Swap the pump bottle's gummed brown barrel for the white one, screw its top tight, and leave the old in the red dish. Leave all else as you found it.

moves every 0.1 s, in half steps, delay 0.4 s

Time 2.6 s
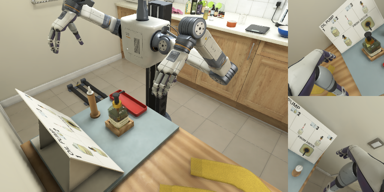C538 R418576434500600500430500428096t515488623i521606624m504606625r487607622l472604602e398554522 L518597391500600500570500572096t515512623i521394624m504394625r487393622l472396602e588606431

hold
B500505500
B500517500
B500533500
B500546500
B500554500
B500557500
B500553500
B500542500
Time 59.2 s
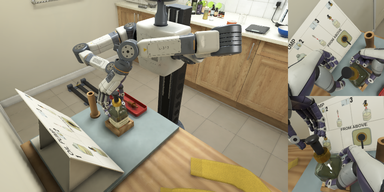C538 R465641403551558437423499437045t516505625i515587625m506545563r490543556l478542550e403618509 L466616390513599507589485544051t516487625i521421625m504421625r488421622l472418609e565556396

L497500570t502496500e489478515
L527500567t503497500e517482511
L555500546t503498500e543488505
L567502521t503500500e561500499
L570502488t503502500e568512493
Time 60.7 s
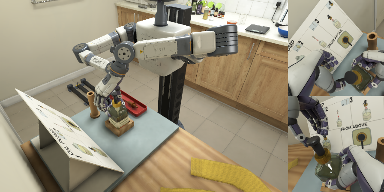C538 R465641403551558437423499437045t516505625i515587625m506545563r490543556l478542550e403618509 L462617389513599507589485544052t516488624i521421625m504421625r488421622l472418609e562556396

L522502567t503496500e513484510
L549502548e542490504
L566502523t503501500e561498499
L571500490e570510494
L563502463t502503500e567522491
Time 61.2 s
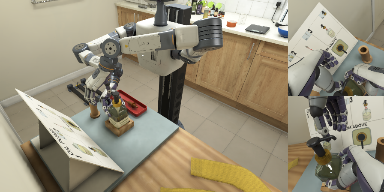C538 R465641404551558437423499436046t515505625i515586625m506545563r490543556l478542550e403618509 L453617401513599507589485543048t512484624i521421625m504421625r488421622l472418609e550552398

L538502440t500503500e544526488
L509504430t499504500e514524486
L475502434e479514489
L451502450t497502500e453506494
L434500477t497500500e434498499
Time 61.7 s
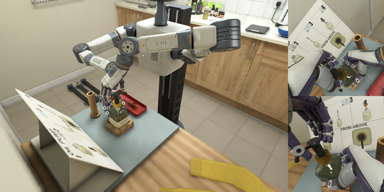C538 R466641403551558437423499437046t515505625i515586625m506545563r490543556l478542550e403618509 L468617401512599507589486544047t517483624i521421625m504421625r488421622l472418609e565553398

L429500503t497498500e429492503
L440500536t498497500e440486510
L460500559t499496500
L493500571t501496500
L518500566t502496500
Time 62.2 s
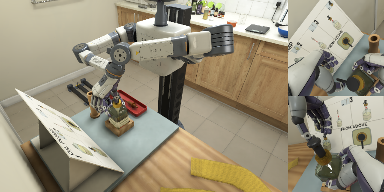C538 R465641403551558437423499437046t515505625i515586625m506545563r490543556l478542550e403618509 L459618389513599507589485544053t515489624i521421625m504421625r488421622l472418609e559556396

L537502547t503498500
L539496527t503500501
L527474509500498500500t503502501
L513452495498498504500
L528454484493494512500t501504500
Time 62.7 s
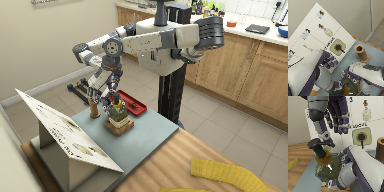C538 R465641403551558437423499436046t515505625i515586625m506545563r490543556l478542550e403618509 L455618403513599506589486543047t513483624i521421625m504421625r488421622l472418609e551552399

L551476476490492520500t500502500e583512497
L551518480491494518500t499501500e575526490
L531554487495496511500t499495500i500505500m500505500r500505500l500504500
L510578496
L501580498t500495500i500505500m500505500r500505500l500504500
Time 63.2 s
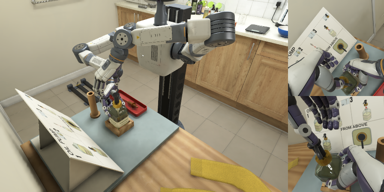C538 R465641403552558437423499436046t515505625i515586625m506545563r490543556l478542550e403618509 L462610403507600503588492547049t516485625i521421625m504421625r488421622l472418609e560549401

L502552501t500495500i500505500m500505500r500505500l500504500
L502522501t500495500i500506500m500505500r500505500l500504500
Lt500500499i500505500m500505500r500505500l500504500
Li500501499m500505500r500505500l500505500
Lt500490498i500506499m500502500r500505500l500507500
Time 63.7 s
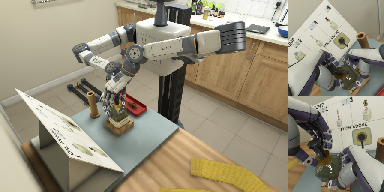C538 R465641403551558437423499436046t515505625i515586625m506545563r490543556l478542550e403618509 L468625401500600501587500549039t515480625i521426626m504426625r488426622l472423609e569555398

Lt502471492i499514496m501505498
Lt504458484i499522494m501509496
L500500500499516502500t503466489i499518495m501508497
L498500499499546502500t504465487i499520494m500510496
L499500497500570500500t504462485i499523493m500511496e526548478
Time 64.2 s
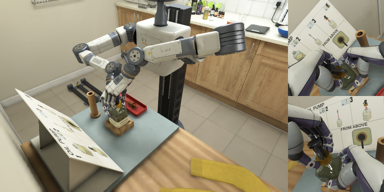C538 R465641403551558437423499436046t515505625i515586625m506545563r490543556l478542550e403618509 L468626401500600501587500549034t515479624i521429625m504431626r488434622l472431609e569556397

L499500497500578500500t505458482i499525492m500512496
L498500499500568500500t505457480i499526491m501513495
L498500499499554502500
L500500500500544500500e496522490
L499500502500538500500e489506495
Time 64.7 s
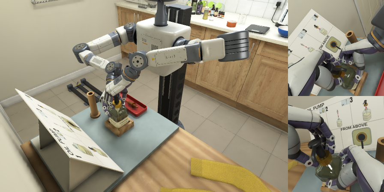C538 R465641403551558437423499437045t514505625i515587625m506545563r490543556l478542550e403618509 L468626401500600500599500517031t515476624i522429626m503430625r488435622l472433609e572560395

L499500502502538501500e486502497
L498500504502538501500t500459481i499527491e484504496
L499500502500540500500e480502496
L501500503500538500500
L500500504501534498500t495459481i499528490
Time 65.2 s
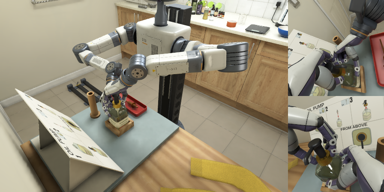C538 R465641403551558437423499437045t515505625i514586625m506545563r490543556l478542550e403618509 L468626401500600500597500474030t520475624i521428626m503431625r488435622l472433609e573568392

L500500504501526498500
L500500504500518500500
L502500505500516500500t491459481m502510496
R500500500500500500500 L500500500500500500500
Lt489459481
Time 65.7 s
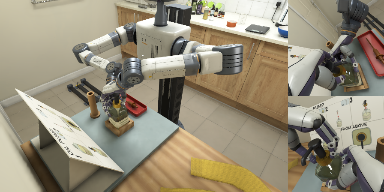C538 R465641403551558436422499437046t515505625i514586625m506545563r490543556l478542550e403618509 L468626400499600500585501447029t524475624i521428626m503433624r488435622l472433609e568570390

hold
Lt488459481
hold
Lt489460482i499527491m501510496
L501498503500496500500t495480494i500513497m501505498
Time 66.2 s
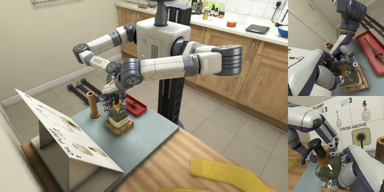C538 R465641403550558436422499438046t515505625i514586625m506545563r490543556l478542550e403619509 L468626400499600500584501445029t524475624i522428626m504432625r488435622l472433609e568570390

Rt499518499i502483499 L499496502500486500500t501500500i500499500m500499500
R499500502t499509500i501492500 L499496502500478500500t500502500i500498500m500498500r500497500l500497500
Rt500499500i500501500 L499496502500476500500t500504500i500496500m500496500r500495500l500495500
R499500502t500498500i499502500 L501498503500480500500t497512500i500489500m500488500r500485500l500485500
Rt500496500i499504500 Lt493515499i500488499m500487500r500485500l500485500
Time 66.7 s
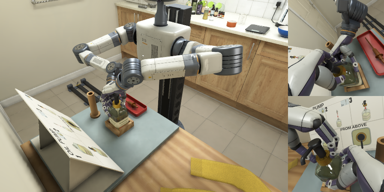C538 R465641403550558436422499437046t515505625i514586625m506545563r490543556l478542550e403619509 L468626400499600500586501448030t524475624i522428626m504432625r488435622l472433609e568570390

R499500502t500490500i500511500m500499503r500498502l500498502 Lt493511500i500495499m500491500
Rt500492500m500499507r500497504l500499503 Lt494503500
R497490503t500496500i501506500m500498507r500498507l501498506 L498488499i499502500
R493472506m500500506l500499503 L500468500
R487450512m500500505r500500504l501498504 L500438500t499499500
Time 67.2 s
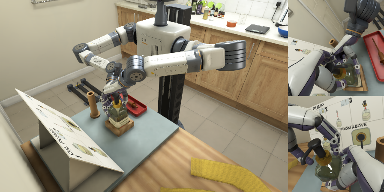C538 R465641404551558436422499437051t515501625i514590625m506545563r490543556l478542550e403619509 L468625401499600500592501462056t520489624i522416625m503419625r488420622l472418610e571567392

R482430518r500500502l501499503 L502416501t499499500
R479420524m500500503r500500502l501499503 L514406497500498500500
R479414526502500501500r500500502 L535412493500496500500
R483418536507500505500l500500501 L559426488501492498500
R491424548513498512500 L579444483501490498500
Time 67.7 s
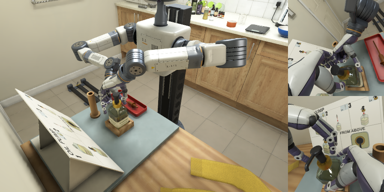C538 R463634405551558436422499437061t515495625i515599625m506543572r490540563l479539556e401615511 L468617400499600500592501462057t515489624i521417625m503418625r488418622l472416609e571565393

R495428560517496516500 L578458484501490498500
R499430566521496517500l500500501e497408529 L564470487499492497500
R499440560519498517500 L537482494499496497500
R498456547516498513500
R499474528512498507500 L501500498
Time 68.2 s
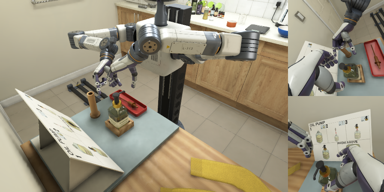C538 R459614415548564440423499437060t515495625i515599625m506543574r490540566l479539559e397600517 L481598398499600500595501467056t515489624i521417625m503418625r488418622l472416609e581561397

R499488513
R499498502
hold
hold
hold
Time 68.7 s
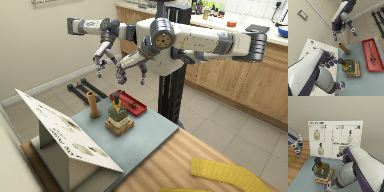C538 R459602428542576450424499435060t515495625i515599625m506543574r490540566l479539560e397583522 L488595396500600500595500470056t515489624i521417625m503418625r488418622l472416609e588563399

hold
hold
hold
hold
hold
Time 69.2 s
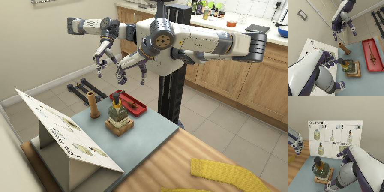C538 R459602428542576450424499435060t515495625i515599625m506543574r490540566l479539560e397582523 L488595396500600500595500470056t515489624i521417625m503418625r488418622l472416609e588563399

hold
hold
hold
hold
hold
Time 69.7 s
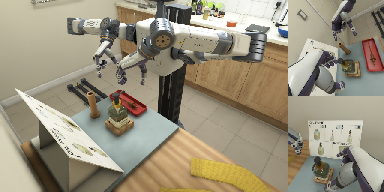C538 R459602428542576450424499435060t515495625i515599625m506543574r490540566l479539560e397582522 L488595396500600500595500470056t515489624i521417625m503418625r488418622l472416609e588563399

hold
hold
hold
hold
hold
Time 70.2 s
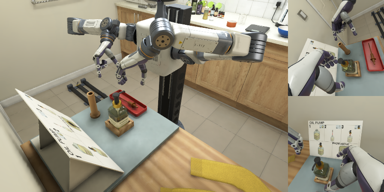C538 R459602428542576450424499435060t515495625i515599625m506543574r490540566l479539560e397582522 L488595396500600500595500470056t515489624i521417625m503418625r488418622l472416609e588563399

done
